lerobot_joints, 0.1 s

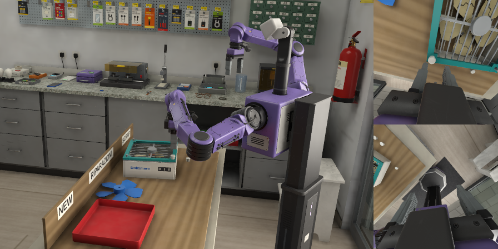R joints 154 34 65 94 96 128 -172, 407 -118 450, 0 0 -100, 0 -100 0, 94. L joints 151 100 43 132 -40 -132 125, 363 382 175, 1 -1 -100, 65 -76 2, 36. Torso joints 720. Base. Camera -709 1563 787, 62 -73 -31, -75 -66 5
{"right_j1.pos": 154.1, "right_j2.pos": 34.1, "right_j3.pos": 65.3, "right_j4.pos": 94.0, "right_j5.pos": 96.0, "right_j6.pos": 127.8, "right_j7.pos": -171.6, "right_grip.pos": 100, "left_j1.pos": 150.7, "left_j2.pos": 100.0, "left_j3.pos": 42.6, "left_j4.pos": 131.8, "left_j5.pos": -40.0, "left_j6.pos": -132.2, "left_j7.pos": 124.7, "left_grip.pos": 39, "t1.pos": 720.4, "forward.pos": 0.0, "left.pos": 0.0, "turn_left.pos": 0.0}

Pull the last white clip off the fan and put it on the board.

{"right_j1.pos": 154.1, "right_j2.pos": 34.0, "right_j3.pos": 65.2, "right_j4.pos": 93.8, "right_j5.pos": 95.9, "right_j6.pos": 127.8, "right_j7.pos": -171.6, "right_grip.pos": 100, "left_j1.pos": 149.1, "left_j2.pos": 102.7, "left_j3.pos": 42.5, "left_j4.pos": 132.0, "left_j5.pos": -42.4, "left_j6.pos": -133.6, "left_j7.pos": 123.6, "left_grip.pos": 39, "t1.pos": 720.2, "forward.pos": 0.0, "left.pos": 0.0, "turn_left.pos": 0.0}
